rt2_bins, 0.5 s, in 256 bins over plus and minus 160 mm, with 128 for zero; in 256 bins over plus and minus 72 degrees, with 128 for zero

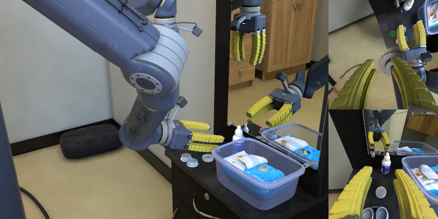R 614 4 72, 95 9 -31, 8 -100 -4, 57. L 520 129 228, 0 0 -100, -2 -100 0, 42. Camera 199 -868 568, 27 88 -39, 95 -31 -3

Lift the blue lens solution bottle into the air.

0 129 127 125 126 127 129 124 127 126 128 128 128 126 159
